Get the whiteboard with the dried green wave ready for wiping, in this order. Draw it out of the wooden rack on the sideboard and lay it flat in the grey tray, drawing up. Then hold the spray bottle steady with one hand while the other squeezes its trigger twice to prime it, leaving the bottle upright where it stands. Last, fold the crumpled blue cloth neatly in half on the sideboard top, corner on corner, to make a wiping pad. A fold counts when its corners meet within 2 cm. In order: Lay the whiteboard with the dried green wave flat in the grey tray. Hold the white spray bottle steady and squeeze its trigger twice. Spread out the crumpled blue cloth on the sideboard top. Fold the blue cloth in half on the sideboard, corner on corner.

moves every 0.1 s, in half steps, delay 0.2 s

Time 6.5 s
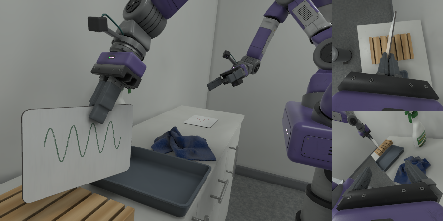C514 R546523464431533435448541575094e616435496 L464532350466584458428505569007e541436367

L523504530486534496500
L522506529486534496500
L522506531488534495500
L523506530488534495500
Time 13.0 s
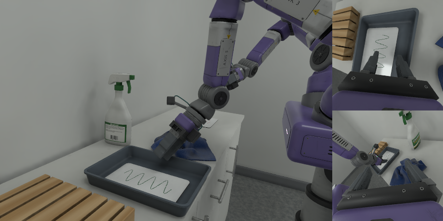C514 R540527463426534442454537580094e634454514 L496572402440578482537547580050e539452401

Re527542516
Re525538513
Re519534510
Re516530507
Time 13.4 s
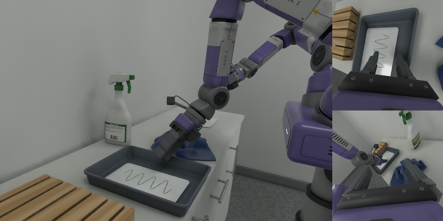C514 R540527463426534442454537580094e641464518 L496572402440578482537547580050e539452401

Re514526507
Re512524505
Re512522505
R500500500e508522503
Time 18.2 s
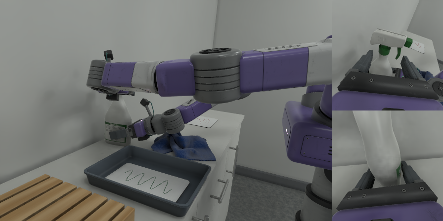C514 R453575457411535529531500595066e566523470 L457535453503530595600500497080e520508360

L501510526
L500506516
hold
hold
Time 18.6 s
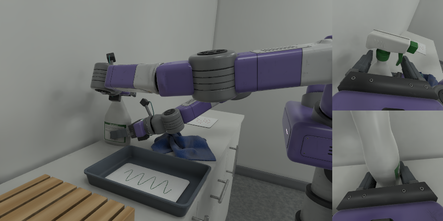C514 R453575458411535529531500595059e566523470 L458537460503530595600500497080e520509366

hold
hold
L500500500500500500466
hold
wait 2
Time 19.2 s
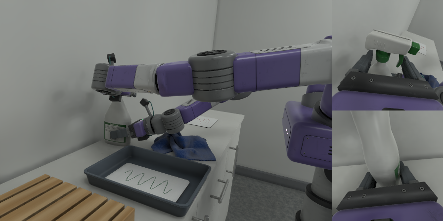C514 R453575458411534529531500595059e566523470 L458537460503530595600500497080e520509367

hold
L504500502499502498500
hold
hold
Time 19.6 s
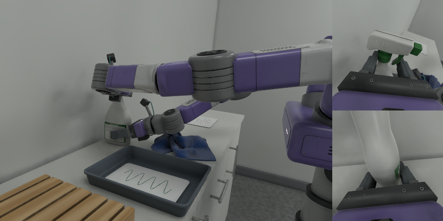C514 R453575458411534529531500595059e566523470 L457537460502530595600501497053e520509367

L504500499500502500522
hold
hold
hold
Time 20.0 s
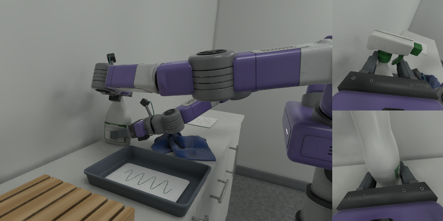C514 R453575458411534529531500595059e566523470 L457537460503531595600501497053e520509367

hold
hold
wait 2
L500500500502500499470
hold
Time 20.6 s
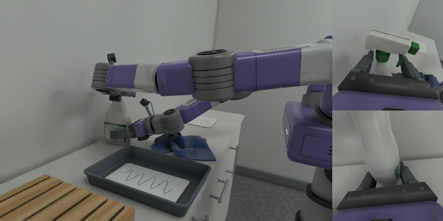C514 R453575458411534529531500595059e566523470 L458537460503531595600501496075e520509367

hold
hold
hold
hold
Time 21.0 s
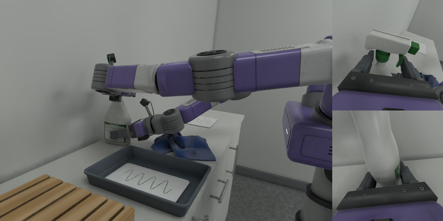C514 R453575458411534529531500595059e566523470 L458537460504530595600500496067e520509367

hold
hold
hold
L503502500499502498490
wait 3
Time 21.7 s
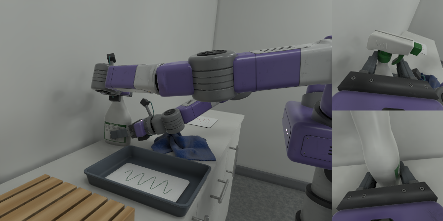C514 R453575458411534529531500595059e566523470 L457537460503530595600501497053e520509367

hold
L504500499499500498527
R498500501500500500534 L503500497
R500500500
L502498496
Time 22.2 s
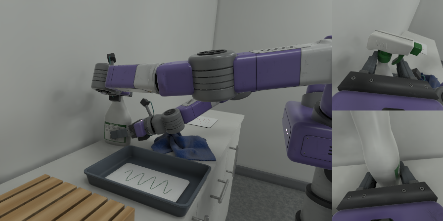C514 R453575457411534529531500595059e566523470 L457537460502531595600501497053e520509366

L501496486
R504498499 L499492472
R512494495 L497484450
R522490495 L498478433500500500463e502498441
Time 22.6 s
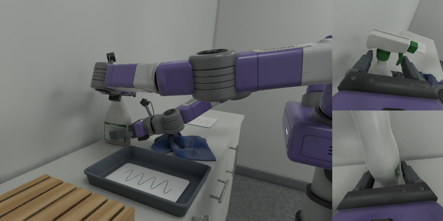C514 R453575458411534529531500595072e566523470 L458536459503531595600500497080e520508364

R544480486 L502480432499498498500
R564472479 L507490441495494497500
R573472477502496499500 L521508466489484494500
R571476478502494496460 L535526491485476489500
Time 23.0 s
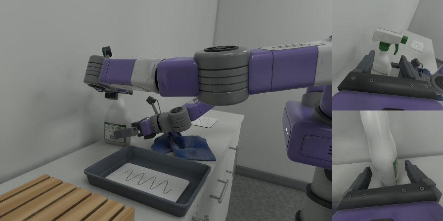C514 R458573456411534529531500595093e568522476 L457532446502531595600500498070e520507352

R568482481502490493460 L541534502482472489500
R565488486502484487460 L541534502482470489500
R563496491504478483500 L544534502482470489500
R562500492504474480500 L545534501481470487500
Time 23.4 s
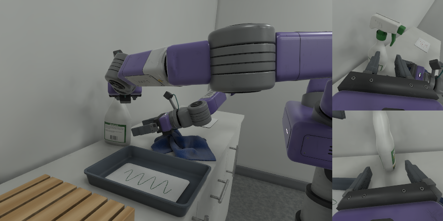C514 R476567451411538524525498597093e574519488 L465537442487543589598493517043e523501337

R562502492506472479472 L544534502481472487500
R561504495506472479500 L543534500481472487500
R561504495505470478500 L544534499482470489500
R563506493505470478500 L541532496482470489500e517400599
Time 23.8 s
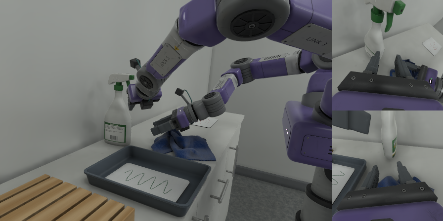C514 R490567449414550509505491600052e580510499 L475545442473557578591488540043e523479338

R563504493505472478500 L541534496481470487500e521422601
R563504493505470478500 L541534496480470489500e525438603
R561502495506470479500 L541534496480470489500
R564502495506472479500 L546534498480470489500
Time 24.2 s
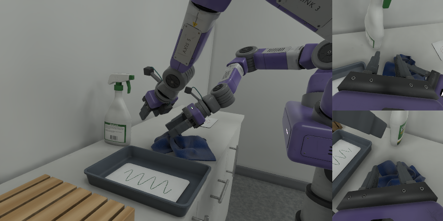C514 R502568448421562495484489598052e586498506 L483552442464567565580486559043e526457358

R564502495505472478500 L547534499480470489500
R564502495505470478500 L548536498480470489500e537482595
R564502495505470478500 L550536497480470486500
R564502495505470478500 L550536497480470486500
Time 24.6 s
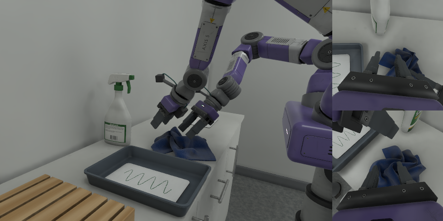C514 R517568447435574482462489592052e590482509 L493559441457578545563490577043e533448380

R566502496506470479500 L550534499481472487500
R567502498506472479500 L548534501482474489500
R566502496505472478500 L530520501489484494500
R560500496504474480500
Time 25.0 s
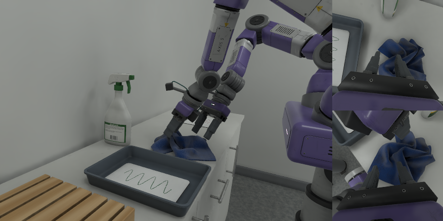C514 R533569446455585471438494578052e590466504 L505567440458588521540497591043e543446400

R536500498502484487500
L502502499499500498500
R501502502502498499500 L501502502
hold
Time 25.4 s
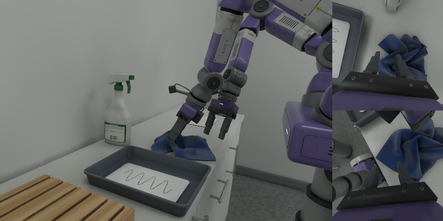C514 R543569446470590467427500568052e588453495 L507569440459590516536500593043e548447408

R497502497 L496504501
R487520482498500501500 L480520507498498494500
R480540470497498503500 L465540514495498488500
R475546468497498503500 L461546523495498488500
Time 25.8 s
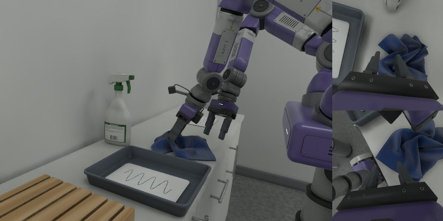C514 R543569445470590468426500568052e587453494 L506570440460590515536500593043e549447409

R477542470497498503500 L464540520497498490500
R482538476 L474534512
R487532482498500501460 L482532507499500498460
R490524488498500501460 L487526503500500500460
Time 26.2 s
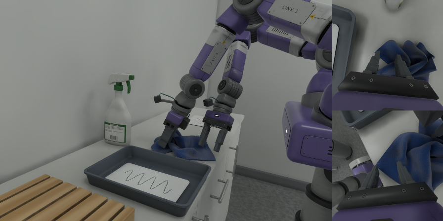C514 R538579438469589465425500566052e581466496 L498579444467594512534500594043e555459423

R495518494500500500460 L493518504500500500460
R497510497 L497512500
R499506498
R500506500499500498490
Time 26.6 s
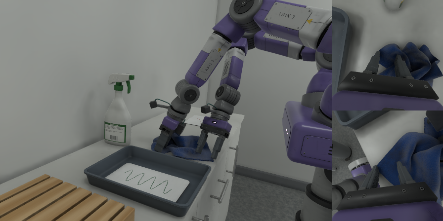C514 R536584436469588465425500566046e578473496 L496583445468594512534500594043e554465426

R500506500499500498490
R503506500499500498494 L500508497497498500490
R503506500499500498494 L499508496497500500491
R500506500500500500495 L499508496497500500495
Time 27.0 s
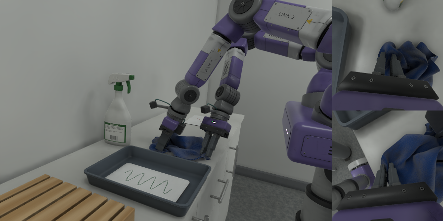C514 R536584436468588465425500566016e578473496 L496584445468594513534499594011e553465425

hold
hold
R502506499500500497500
R502506499500500497490
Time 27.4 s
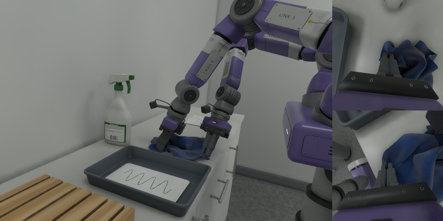C514 R536584436468588465425499566006e578473497 L496584445468594512534500594005e554466426

hold
hold
hold
R504480505 L503480503500500500500
R508450512499502498500 L506452513500504500500
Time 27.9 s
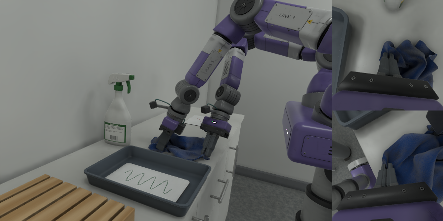C514 R536584436468588465425499566005e578473496 L496584445468594512534500594005e554466426

R515428524499506496500 L508430530501512502500e539456506
R525418532498512494500 L514418544501520502500e538450499
R528412539498516491500 L516410555503528503500e539446493
R532410546497518490500 L517408562504534505500e538448489
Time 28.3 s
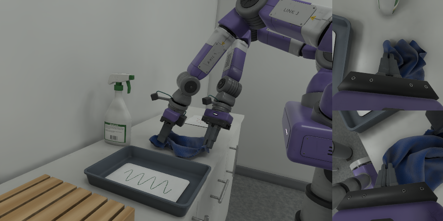C514 R538574439469589465427501568005e582461494 L497575449468594514538500592005e560460427

R532406549497520490500 L516406565504536505500
R532408549497520490500 L518408567504536505500
R533412551497520490500 L519412568504534505500
R536418554497518490500 L520420572505532503500
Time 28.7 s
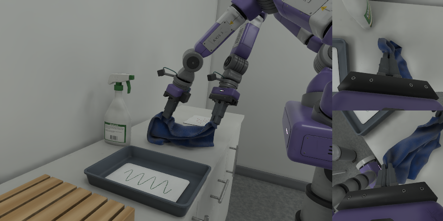C514 R544554449470590467437507577005e594435482 L500554462470592523559499581005e568449425

R535426557498518491500 L520426575504530502500
R537432558499516490500 L521430577503528503500
R538438560499514490500 L521436577503526503500
R539442561498514491500 L521442580504526505500
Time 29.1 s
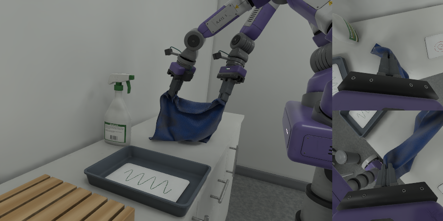C514 R551538459471590469447512584005e609420469 L504538476473591532575499566004e574444424

R541446563498514491500 L521446580504524502500
R541448563498514491500 L522448581504524502500
R541450563498514491500 L521448582504522505500
R540454558499512493500 L518452577504520505500
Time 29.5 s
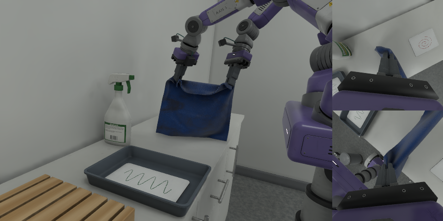C514 R560522474473592471459516590005e625416469 L509522495479590539588499548004e575446426

R527472535 L509470547504514502500
R511492509499502496500
hold
hold
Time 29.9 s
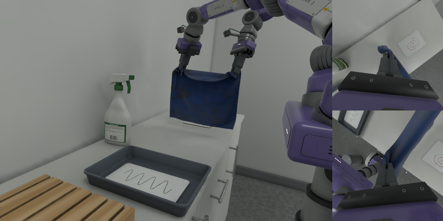C514 R567513485473592472467518593005e638417473 L514513510485589543594500534005e573451429

L493500501
hold
hold
hold
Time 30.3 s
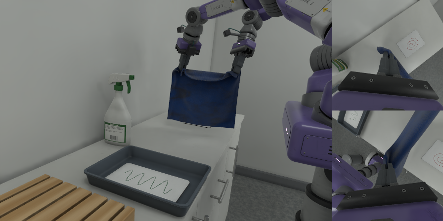C514 R567513486474592473468518593005e638417472 L514513510485589544594499533005e573452429

hold
hold
hold
hold
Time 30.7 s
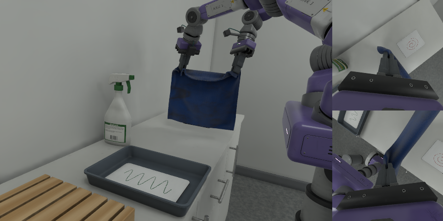C514 R567513485474592473468518593005e638417472 L514513510485589544594499533005e573452429

hold
hold
hold
hold
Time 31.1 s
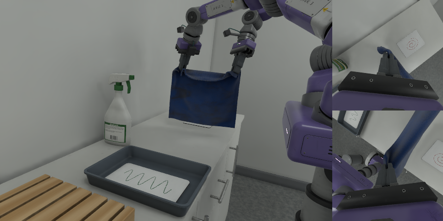C514 R567513485474592473468518593005e638417472 L514513510485589544594499533005e573452429

hold
hold
hold
hold
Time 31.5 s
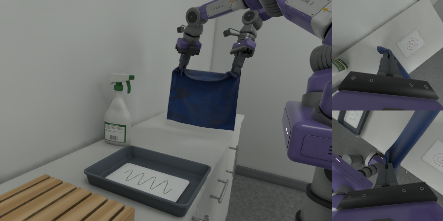C514 R567513485474592473468518593005e638417472 L514513510485589544594499533005e573452429

hold
hold
hold
hold
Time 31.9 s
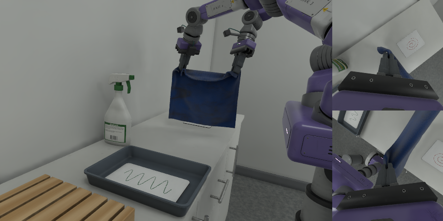C514 R567513485474592473468518593005e638417472 L514513510485589544594499533005e573452429

hold
hold
hold
hold
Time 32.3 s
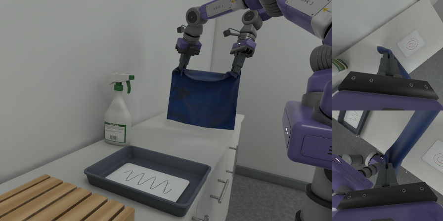C514 R567513485474592473468518593005e638417472 L514513510485589544594499533005e573452429

hold
hold
hold
hold
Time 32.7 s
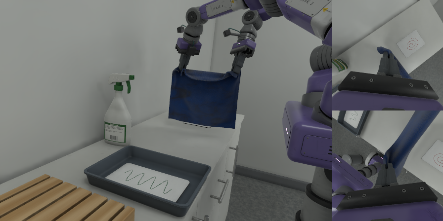C514 R567513485474592473468518593005e638417472 L514513510485589544594499533005e573452429

hold
hold
hold
hold
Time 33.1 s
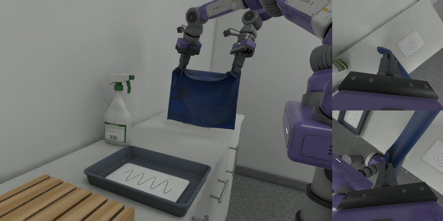C514 R567513485474592473468518593005e638417472 L514513510485589544594499533005e573452429

hold
hold
hold
hold
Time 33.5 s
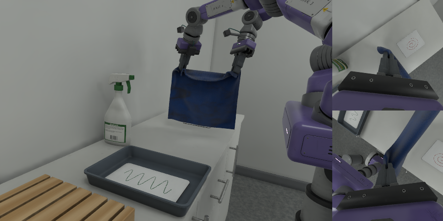C514 R567513485474592473468518593005e638417472 L514513510485589544594499533005e573452429

hold
hold
hold
hold
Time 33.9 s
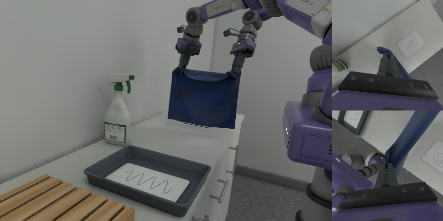C514 R567513485474592473468518593005e638417472 L514513510485589544594499533005e573452429

hold
hold
R495536485 L481532490
R488570474500500494500 L469566479
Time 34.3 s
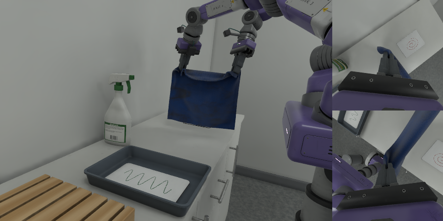C514 R567513485474592473468518593005e638417472 L514513510485589544594499533005e573452429

R481584469 L461582476
R481584469502498496500 L461580473501496504500
R486582465502498496500 L464578470
R485580458502500496500 L463576463
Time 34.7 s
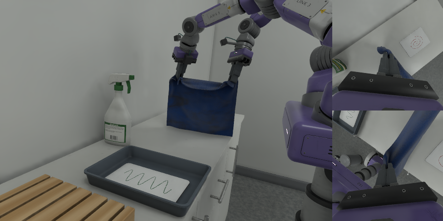C514 R564522482475593473468518593005e624417470 L511522507485589544594499533005e570454429

R481580450503500495500 L459574456
R481580445 L458574451
R481578438503498495500 L457572444
R481576432503498495500 L458570439503496503500
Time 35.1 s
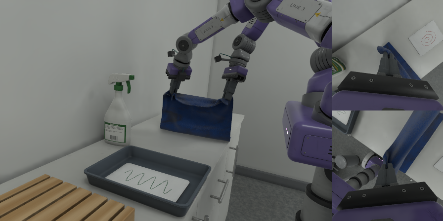C514 R558541474476594476468515593005e607422470 L505541499485589544594500534005e564457428

R480574428503500495500 L457568434
R479570426505500496500 L456566430
R480566425503498497500 L456560430
R480560425503498497500e443564520 L457552432
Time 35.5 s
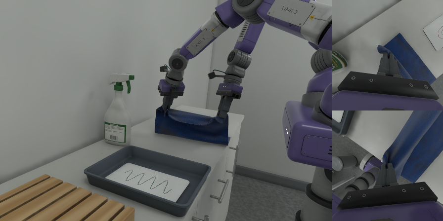C514 R552557461477595480467512594005e592431473 L498557486485589544594499534005e553460423

R480554425503500497500e442562500 L457546432
R479548423503500500500e443558486 L458544430
R479544423503498500500e446556480 L458540430
R480542428501498502500e451554476 L460536435e459520456
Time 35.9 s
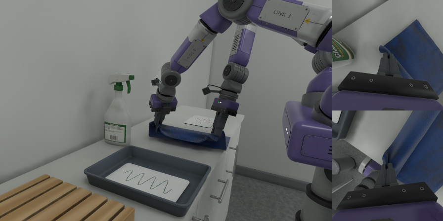C514 R545569446477596483467508594005e580444477 L491569471485588544594499534005e541464413

R484536435501500504500e459554483 L463530442
R486528441501500507540 L468526448501498504540
R491524450499498511540 L471518457501498504540
R495518457496498511540 L476512466500498503540
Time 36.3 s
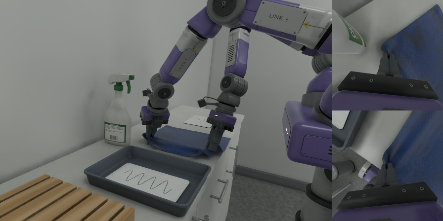C514 R538578432473595486466504594005e570456473 L484578457485588544594499534005e533468404

R501508473497500505540 L484504482500498503540
R498500491500500503527 L498502491500498500540
L500500497500498500534
hold
